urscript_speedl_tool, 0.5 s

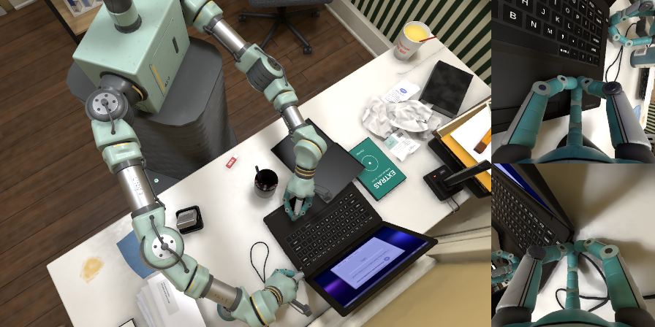R 145 1045 -10, 51 80 32, -68 60 -42, 4, tips 0 -7 143, 11 4 144, -11 5 144. L 153 1039 181, -13 71 -69, -14 -70 -70, 2, tips 0 14 146, 7 3 143, -6 3 143. Base. Camera 1065, 0 95 32, 100 1 0

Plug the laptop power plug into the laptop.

speedl(in_tool([0.001, 0.010, -0.008, 0.00, 0.00, 0.00]), a=5) # right
rq_move(255) # right
set_thumb([0.000, -0.002, 0.002]) # right
set_index([0.038, 0.010, 0.028]) # right
set_middle([-0.036, 0.010, 0.026]) # right
speedl(in_tool([0.000, 0.000, 0.000, 0.00, 0.00, 0.00]), a=5) # left
rq_move(254) # left
set_thumb([0.000, 0.000, 0.000]) # left
set_index([0.000, 0.000, 0.000]) # left
set_middle([0.000, 0.000, 0.000]) # left
set_base([0.000, 0.000, 0.002])
